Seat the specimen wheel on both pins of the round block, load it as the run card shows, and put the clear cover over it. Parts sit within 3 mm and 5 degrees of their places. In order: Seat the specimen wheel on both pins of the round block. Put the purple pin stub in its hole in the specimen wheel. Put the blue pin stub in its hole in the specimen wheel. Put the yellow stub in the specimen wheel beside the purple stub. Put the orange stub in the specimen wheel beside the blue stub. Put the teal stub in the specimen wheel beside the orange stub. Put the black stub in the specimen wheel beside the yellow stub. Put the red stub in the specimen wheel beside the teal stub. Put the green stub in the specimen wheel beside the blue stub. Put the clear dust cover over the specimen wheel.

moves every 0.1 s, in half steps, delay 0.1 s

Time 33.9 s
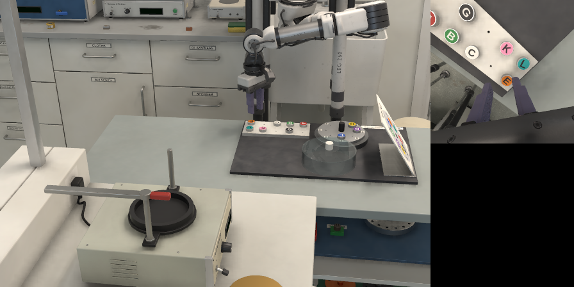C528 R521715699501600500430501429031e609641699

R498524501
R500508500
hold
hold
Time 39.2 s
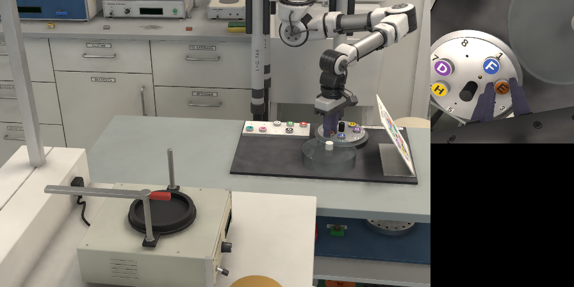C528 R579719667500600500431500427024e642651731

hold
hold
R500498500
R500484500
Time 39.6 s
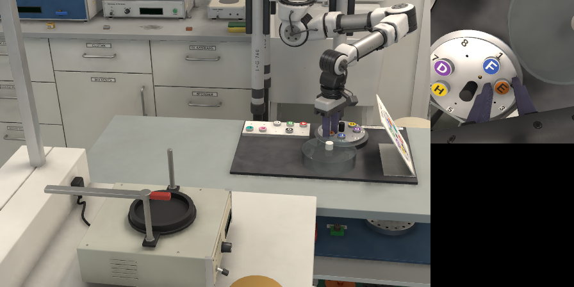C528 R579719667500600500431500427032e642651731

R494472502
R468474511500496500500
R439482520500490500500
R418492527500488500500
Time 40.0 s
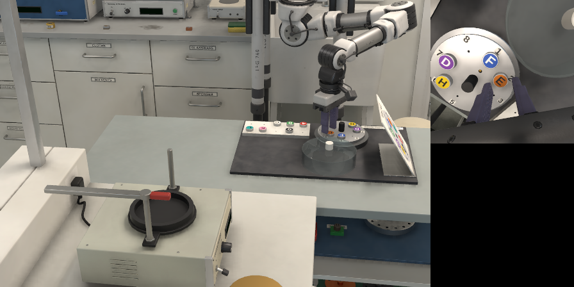C528 R574714669500600500433500426032e640648729

R408498533500486500500
R402500535500486500500
R402500535500486500500
R404500534500486500500
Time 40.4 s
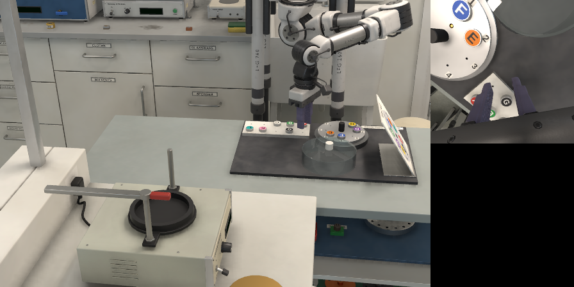C528 R554714676500600500441500419032e632644718

R404500534500486500500
R403500532500486500500
R405502532500486500500
R410508532499488503500
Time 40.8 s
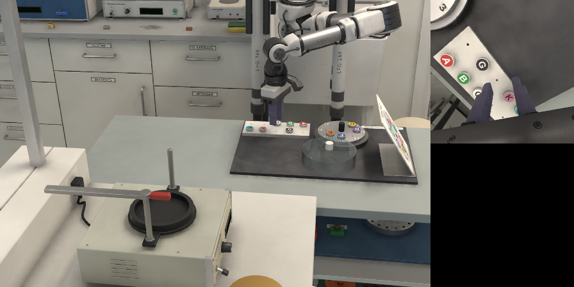C528 R533714683501600500450500413032e617641705

R419516529499488503500
R445524518500492500500
R472528509500496500500
R491520503
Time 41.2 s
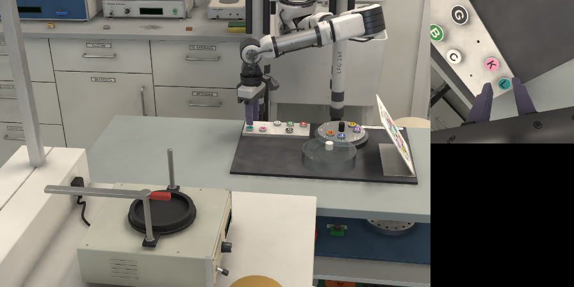C528 R519717688501600500456500410032e608642698

hold
R500500500
hold
R500502500
R500508500
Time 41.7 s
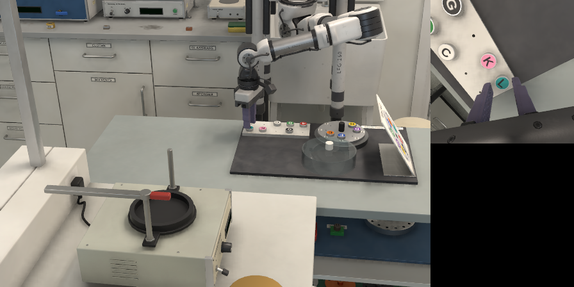C528 R518720689500600500456500410032e606643697

R500516500
R500518500
R500516500
R500510500
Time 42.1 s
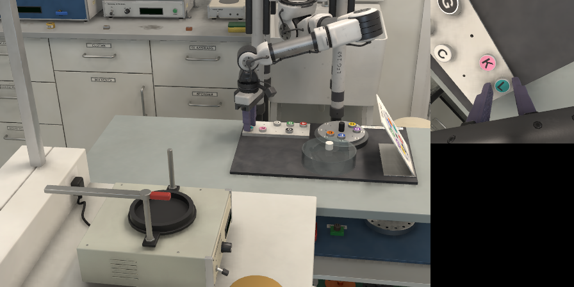C528 R518723689500600500457500410032e606644696

hold
hold
R500500500500500500468
hold
hold
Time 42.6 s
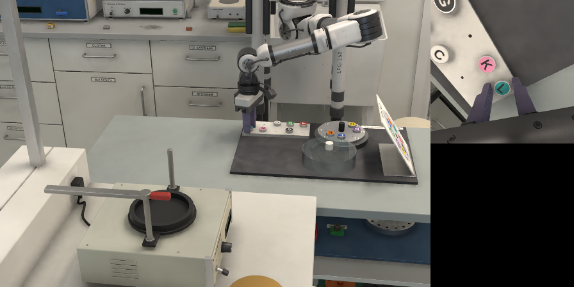C528 R518724689500600500457500410032e606645696

hold
hold
hold
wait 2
R500480500
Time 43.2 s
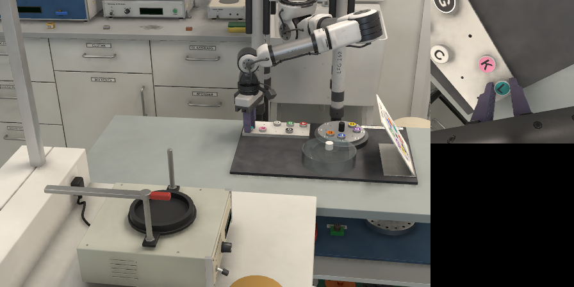C528 R518724689500600500457500410023e606645696

R502460499
R520450496500502500500
R543452490500506500500
R568468484502510499500
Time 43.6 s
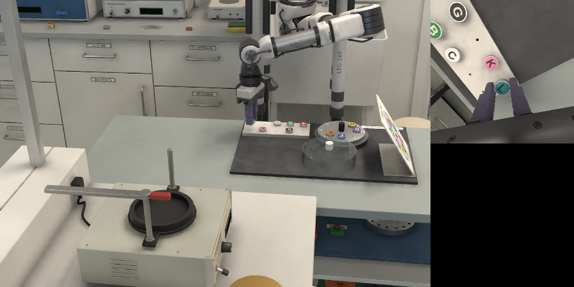C528 R521715688500600499455499411023e608641699

R587488482502512499500
R594498479500514500500
R596500478500514500500
R596500478500514500500
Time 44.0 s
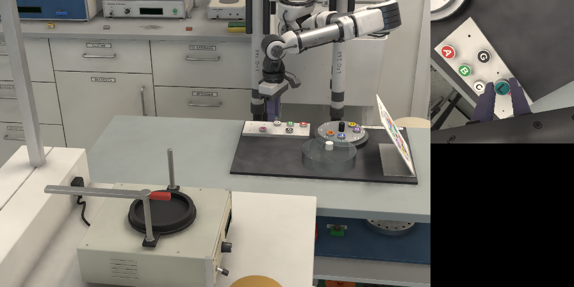C528 R542713683500600500446500416023e627642713

R596500478500514500500
R596500478500514500500
R595500477501514497500
R592500478501514497500
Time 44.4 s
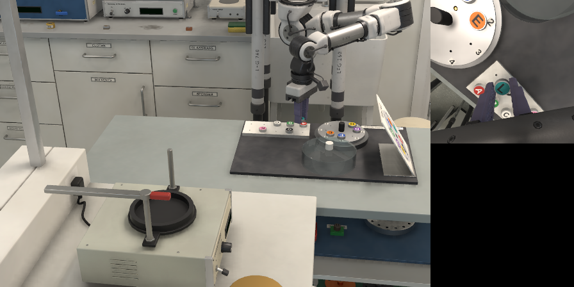C528 R560712679499600500438499421023e637645724

R582502481500512500500
R563504487500510500500
R541506491
R522506495499502498500
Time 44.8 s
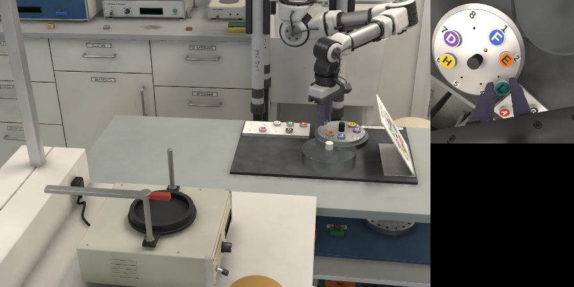C528 R577713675500600500432500427023e644648736

hold
hold
hold
R497506503
R496512506
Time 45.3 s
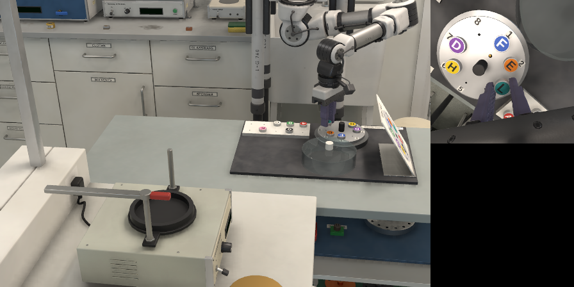C528 R578714675500600500432500427023e644648736

R496514506
R497512503
R498512501
R500512500
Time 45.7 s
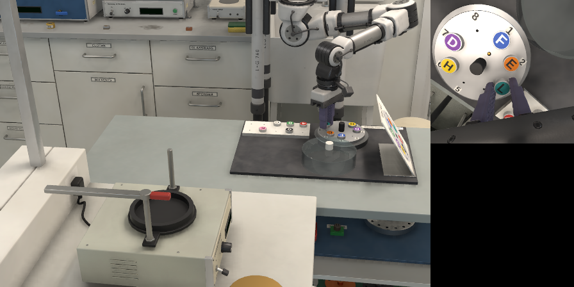C528 R577717676500600500432500427023e644650736

R500514500
R500512500
R500508500
hold
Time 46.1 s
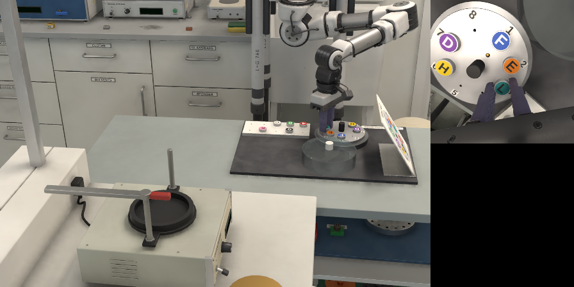C528 R577719676500600500432500427023e645651735

hold
R500502500500500500510
R500502500500500500508
hold
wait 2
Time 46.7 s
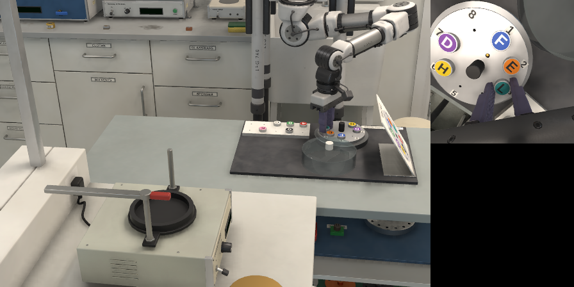C528 R577719676500600500432500427032e645651735

hold
R500492500
R500478500
R484472503500496500500
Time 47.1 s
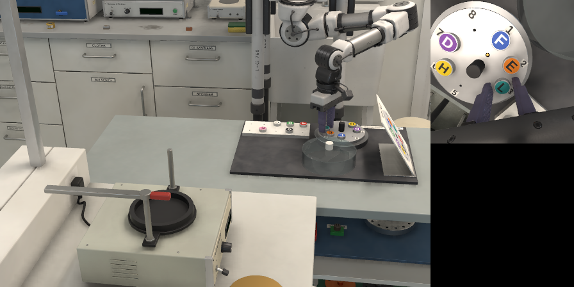C528 R577717676500600500432500427031e644650736

R456476513500490500500
R430486519500484500500
R415496524500480500500
R411504525500478500500
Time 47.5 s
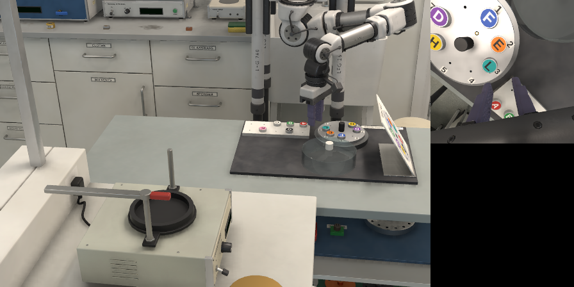C528 R564714679500600500440500420031e640646728

R415512524500480500500
R434520518500484500500
R461528511
R483524506501496502500
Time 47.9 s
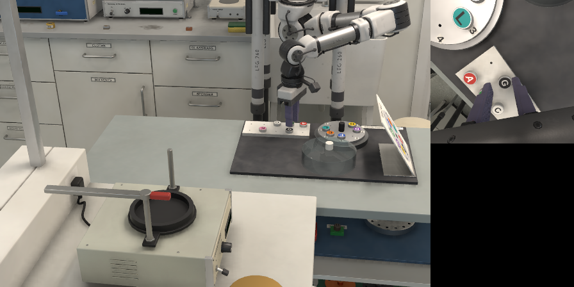C528 R550718683501600500450500414031e632645718

hold
hold
hold
R499510498
